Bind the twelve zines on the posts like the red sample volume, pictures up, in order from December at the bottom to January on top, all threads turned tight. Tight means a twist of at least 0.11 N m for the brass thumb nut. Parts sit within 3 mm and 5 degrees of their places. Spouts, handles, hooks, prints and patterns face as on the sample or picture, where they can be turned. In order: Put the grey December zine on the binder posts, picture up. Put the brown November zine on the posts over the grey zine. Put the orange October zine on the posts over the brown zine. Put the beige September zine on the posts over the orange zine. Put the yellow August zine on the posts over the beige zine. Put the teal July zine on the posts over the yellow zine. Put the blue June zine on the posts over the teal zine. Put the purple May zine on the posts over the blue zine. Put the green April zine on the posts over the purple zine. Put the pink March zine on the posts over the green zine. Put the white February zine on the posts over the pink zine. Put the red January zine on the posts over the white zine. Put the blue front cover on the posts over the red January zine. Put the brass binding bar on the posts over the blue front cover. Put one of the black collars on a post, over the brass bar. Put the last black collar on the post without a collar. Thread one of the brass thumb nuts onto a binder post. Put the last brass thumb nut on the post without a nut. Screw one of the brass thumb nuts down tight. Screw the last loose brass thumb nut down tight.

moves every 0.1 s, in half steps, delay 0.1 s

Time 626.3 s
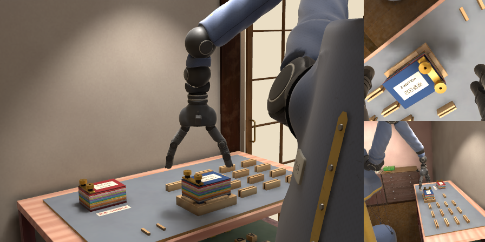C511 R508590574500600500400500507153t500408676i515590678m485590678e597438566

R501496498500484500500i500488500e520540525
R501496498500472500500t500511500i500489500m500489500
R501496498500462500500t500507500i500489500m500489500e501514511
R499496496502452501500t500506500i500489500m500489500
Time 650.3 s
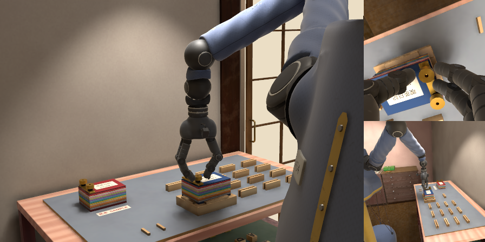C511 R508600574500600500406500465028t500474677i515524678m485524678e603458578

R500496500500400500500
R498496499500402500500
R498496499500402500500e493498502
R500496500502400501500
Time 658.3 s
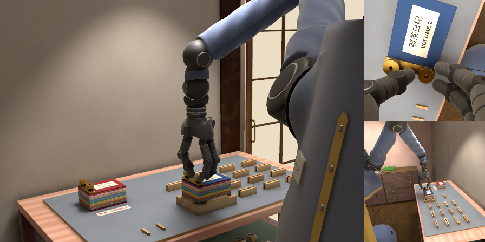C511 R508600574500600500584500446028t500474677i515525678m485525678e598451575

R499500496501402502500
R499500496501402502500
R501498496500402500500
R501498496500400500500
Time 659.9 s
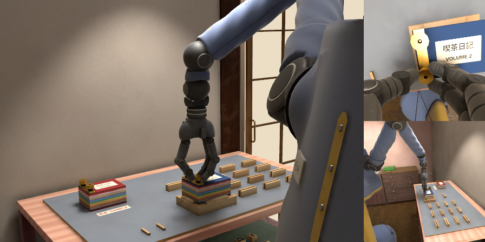C511 R507601574500600500598500520012t500481676i515515677m485516677e596449575

R502496501498600499500i500486495
R502496501500598500500
R502496501501598498500t500517493e505520512
R502496501501600498500
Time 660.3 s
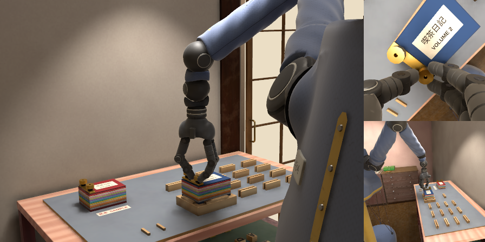C511 R507601574500600500587500451012t500481676i515515678m485515677e597451576

R502496501500600500500
R502496499500600500500
R502496499500600500500
R502496499500598500500
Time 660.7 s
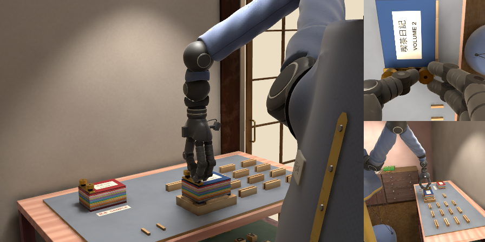C511 R508601574500600500532500405012t500481676i515515678m485515677e599454577

R502496499500598500500
R502496499500600500500
R502496499500600500500
R503496497500600500500e508518509
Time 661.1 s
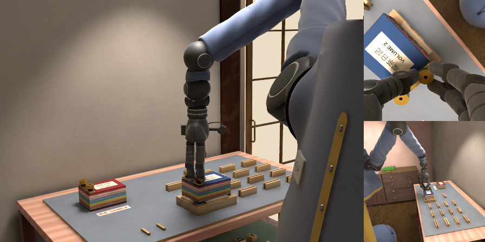C511 R508601574500600500454500411012t500481676i515515678m485516678e601456577

R503496497498598499500
R503496497498598499500
R501496496500600500500
R501496496500600500500
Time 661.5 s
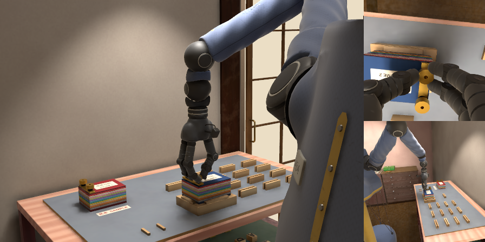C511 R508601574500600500410500456012t500481676i515515678m485516678e602458578

R501496496500600500500
R501496496500600500500
R501496496500600500500e503518509
R501496496498600499500
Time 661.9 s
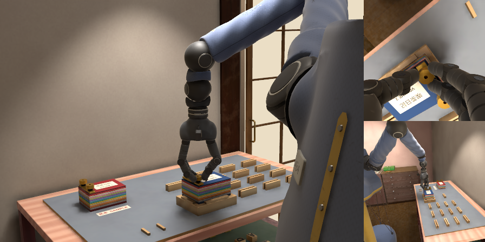C511 R508601573500600500403499526012t500481676i515515678m485516678e603460579

R501496496498600499500
R501496496500598500500
R501496496501572498500
hold
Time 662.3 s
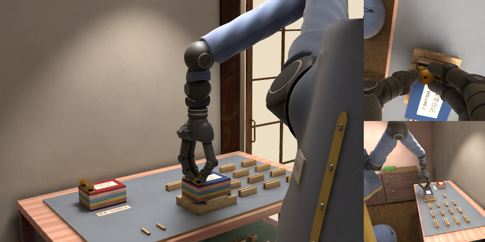C511 R508601573500600500438500579012t500481676i515514678m485517678e604462580

R501496498500508500500
hold
hold
R502496499t500511496i500492497m500489497
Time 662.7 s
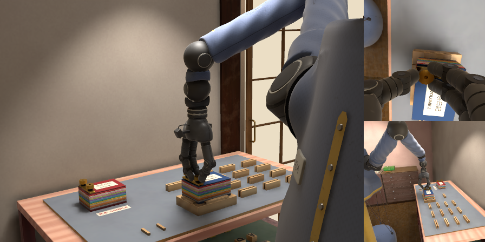C511 R508601573500600500441500580012t500481676i515514678m485517678e604462580

Rt500503499i500498499m500497499
Rt500499500i500501500m500501500
Rt500498500i500502500m500502500
Rt500497500i500503500m500503500
Rt500495500i500507500m500505500
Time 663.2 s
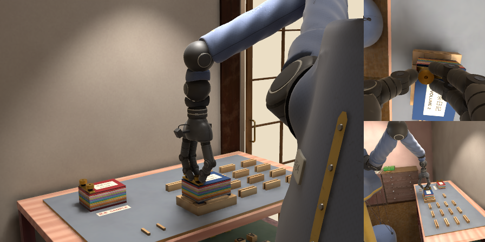C511 R508601573500600500441500581018t500478676i515517678m485520678e604462580

Rt500494500i500509500m500506500
Rt500497501i500509500m500504500
Ri500505500
Rt500501500i500501500
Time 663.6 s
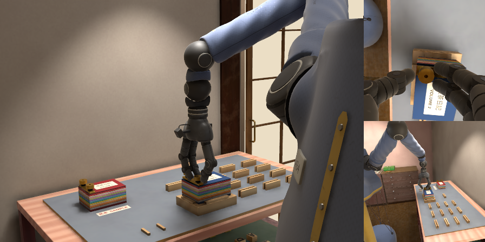C511 R508601573500600500441500581029t500474677i515526678m485525678e604462580

R501496498500490500500i500499500
R501496498500456500500
R501498498500424500500
R502498499500410500500e496498501
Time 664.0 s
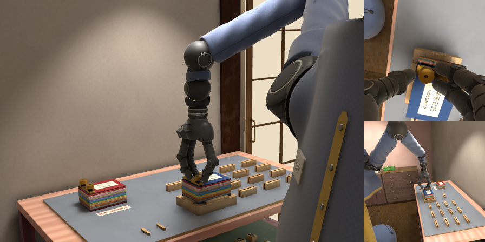C511 R508601573500600500421500561028t500475676i515525678m485524678e604461580

R502498501502410501500
R500498500502410501500m500501500
R500498500500408500500t500505500i500494500m500494500
R500498500500408500500t500508500i500492500m500492500
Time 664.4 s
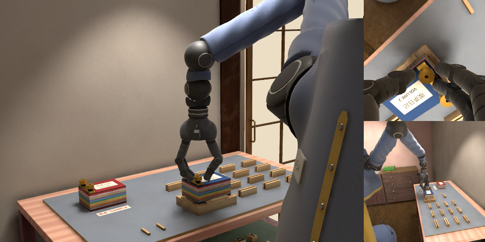C511 R509601574500600500400500499026t500475676i515524678m485524678e603459579

R500498500500420500500t500506498i500495498m500494498
R501496498500452500500t500503500i500497500m500496500
R501496498500494500500m500498499
R501496496500542500500t500511497i500492498m500491498
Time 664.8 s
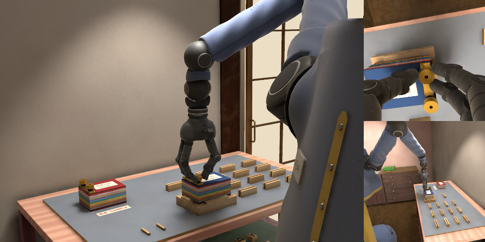C511 R509601574500600500407500464017t500480676i515519678m485519678e602458579

R501498496500576500500t500519492i500485494m500485494e506518508
R501498496500590500500t500522490i500483493m500482493
R499496496500592500500i500486494
R499496496500592500500i500487495
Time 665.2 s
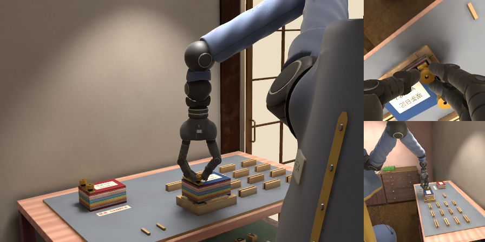C511 R509601573500600500403500523012t500483676i515515677m485518678e603460579

R499496498500594500500t500521490i500487495m500481492
R499496498500594500500m500480492
R500498500500582500500
R502498501500550500500i500494498m500476491
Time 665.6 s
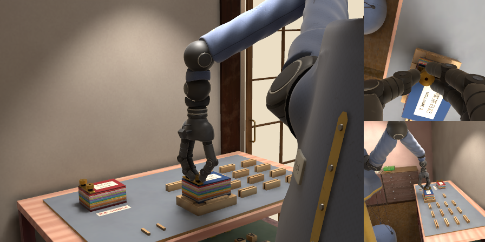C511 R508601573500600500435500576009t500483675i515509675m485520678e604462580

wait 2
Rt500519492i500498499m500478492
Rt500509497i500499500m500490497
Rt500499500i500501500m500500501
Rt500498500i500502500m500502500
Rt500497500i500504500m500503500
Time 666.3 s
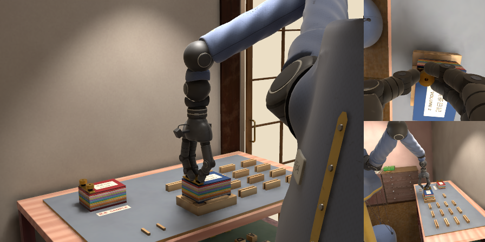C511 R508601573499600500441499581011t500481676i515509676m485522679e604462580

Rt500497499i500505500m500503499
Rt500494500i500513502m500505499
Ri500518503m500504499
Ri500520504
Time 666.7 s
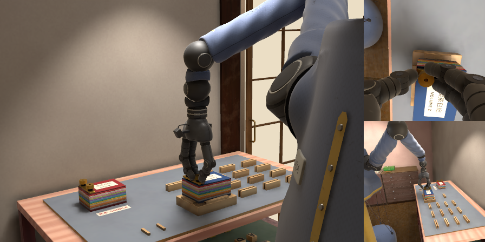C511 R508601573500600500442499581024t500475676i515518676m485526678e604462580

Rt500499501i500511502m500499500
Ri500502501
R501498498500474500500i500497500
R502498499500440500500e498502501
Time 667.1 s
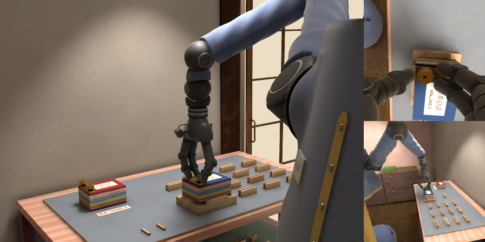C511 R508601573499600500440500580030t500474677i515527678m485526678e604462580

R502498499500418500500m500499500
R500498500500412500500t500502500m500499500
R500498500500412500500t500510500i500491500m500492501
R500498500502412501500t500503500i500499500m500501501
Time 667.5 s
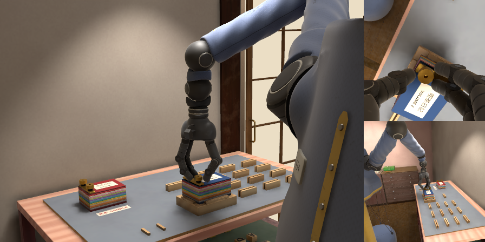C511 R509601573500600500404500527023t500477677i515523678m485521678e604460579

R500498500502436501500t500507497i500494498m500495498
Rt500514493i500490496m500490495
R499498498500520500500t500522490i500483494m500483494
R499496496500560500500m500485495e502514507
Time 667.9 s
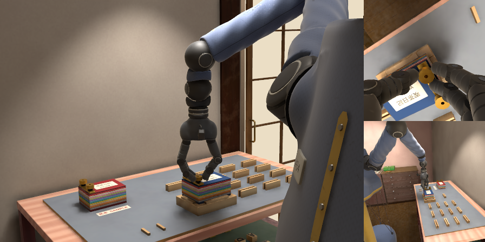C511 R509601574500600500400500500014t500481675i515518676m485517676e603459579

R499496496500582500500
R499496496498588499500t500519492m500486495
R499496498498588499500i500489496m500485494
R500496500500588500500m500482493
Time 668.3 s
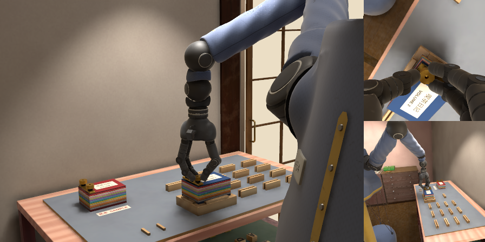C511 R508601573500600500416500554012t500482675i515514676m485519678e604462580

R502498501501566498500i500494497m500480492
hold
R503498503500508500500i500499499m500478491
hold
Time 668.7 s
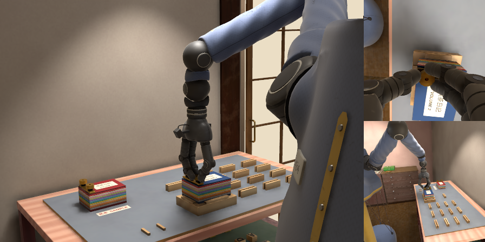C511 R508601573500600500441500580009t500483675i515509674m485520678e603462580

hold
Rt500512495m500485495
Rt500503499m500496499
Rt500499500i500501500m500501500
Rt500498500i500503500m500502500
Rt500497500i500505501m500503500
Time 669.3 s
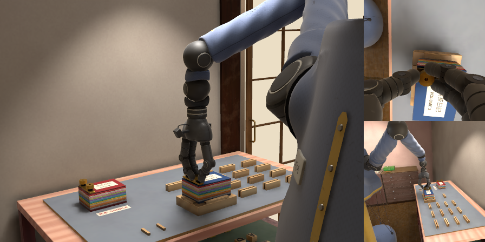C511 R508601573500600500441500581012t500481676i515509674m485522678e603462580

Rt500497500i500506501m500503500
Ri500507502m500503500
Ri500508502m500503500
Ri500508502m500503500
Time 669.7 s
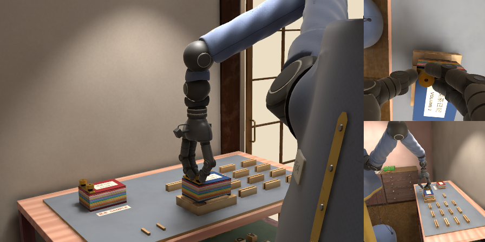C511 R508601573500600500441500581017t500478676i515510673m485524678e604462580

Ri500508502
R502492499m500498500
R501476496i500499500
R501462498500490500500i500497499
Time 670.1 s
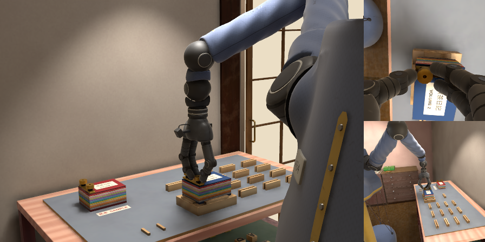C511 R508600573500600500441500581022t500477676i515518676m485526678e605461579

R498462499500462500500t500499500i500501500e509490492
R498472501500436500500t500498500i500505501
R495482503500418500500i500507502
R496488505500412500500t500498500i500506502
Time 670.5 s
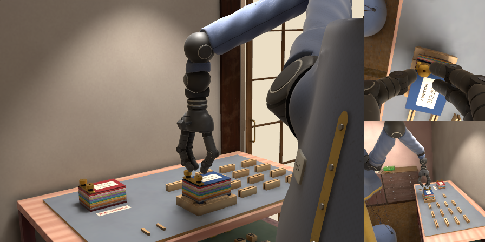C511 R508593574500600500419500558023t500476676i515519676m485524678e606458577

R496490505502410501500t500498501m500501500
R497490503502408501500i500502501
R495492503500408500500
R495492503500408500500
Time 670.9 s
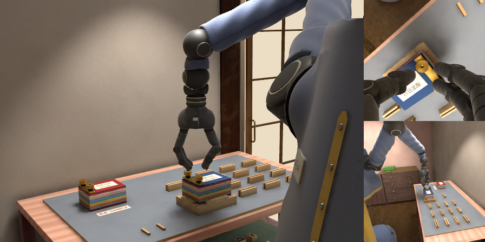C511 R507592575500600500400500496028t500474676i515524677m485525678e604455576

R497494503500408500500
R497494503502410501500
R497496503502410501500
R497496503500410500500
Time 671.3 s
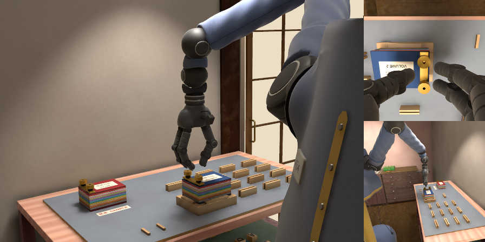C511 R506591576500600500424500435028t500474677i515524678m485525678e603452575

R497496503500408500500
R494496505502408501500
R496496505502410501500e492498500
R496496505500410500500
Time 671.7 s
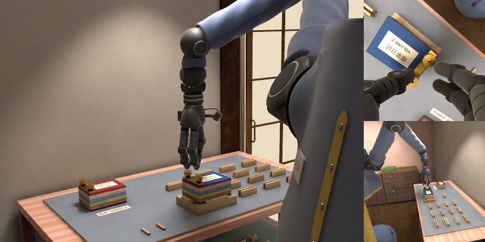C511 R505591577500600500480500402028t500474677i515524678m485525678e601450574

R497496503500408500500
R495496503500408500500
R495496503500408500500
R497496503501410502500
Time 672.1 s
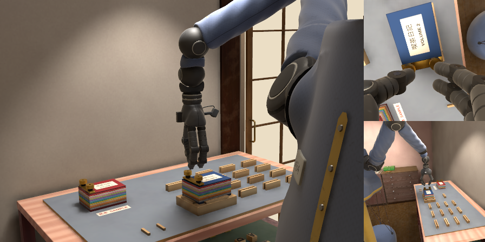C511 R504590579501600500552500415028t500474677i515524678m485525678e598448573

R497496503501410502500
R497496503500408500500
R497496503500408500500
R494498505500410500500
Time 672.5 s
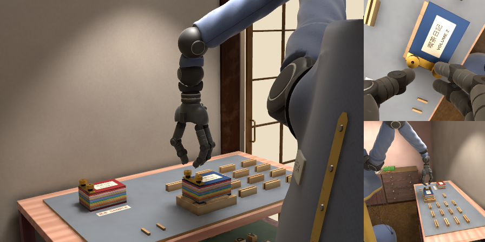C511 R503590580500600500591500458028t500474677i515524678m485525678e596445571

R496498505501410502500
R496498505502408501500
R497496503502408501500
R494498505500410500500
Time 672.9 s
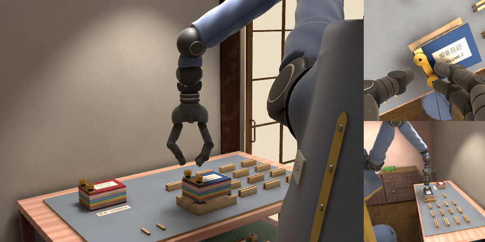C511 R502590581500600500597500523028t500474677i515524678m485525678e593441570

R496500505500410500500
R496500505499408502500
R497500503499408502500
R497502503500410500500
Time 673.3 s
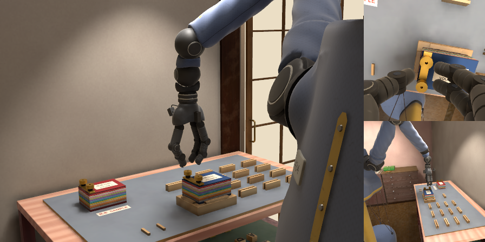C511 R501591583500600500563500578028t500474677i515524678m485525678e590439568

R497504503502414501500
R496506505502422501500
R497510503500444500500
R498512501500468500500
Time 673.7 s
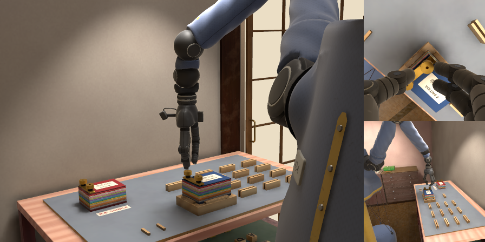C511 R500592584500600500508500600028t500474677i515524678m485525678e585437568

R500508500
R502500499499496502500
R502496499
hold
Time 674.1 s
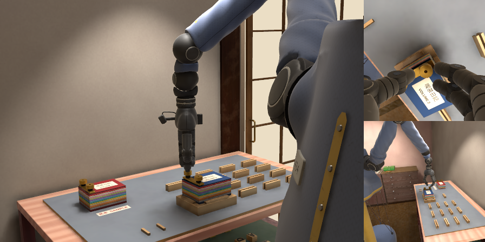C511 R500594584500600500499500600028t500474677i515524678m485525678e585437568

R501498498
hold
R501500498
R502508499
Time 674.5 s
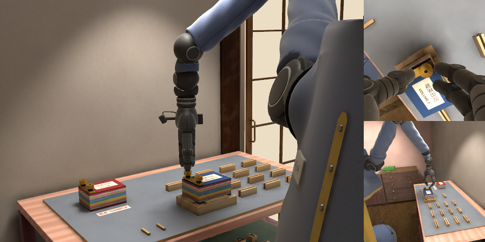C511 R500594584500600500499500600028t500474677i515524678m485525678e585438569

R502516499
R501518498
R501516498t500505500i500496500m500496500
R501512498
